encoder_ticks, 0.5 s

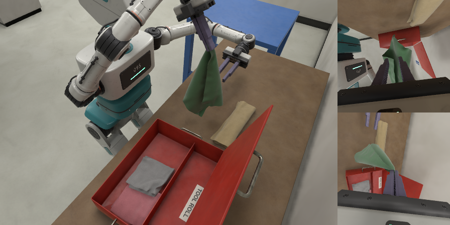R joints 145 -10 -82 49 101 -108 -27, 442 68 447, 58 -4 -81, 81 -2 58, 2. L joints 80 70 -75 83 161 -84 -83, 450 234 195, -8 -97 -24, 100 -8 0, 32. Torso joints 285. Base. Camera 711 -583 904, -36 54 -76, 82 57 1
3701,1932,1118,2608,3195,818,1741,2,2958,2844,1194,2987,3882,1091,1099,32,285,0,0,2048

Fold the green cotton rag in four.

3701,1933,1118,2609,3194,819,1742,0,2958,2844,1194,2987,3882,1091,1099,32,285,0,0,2048
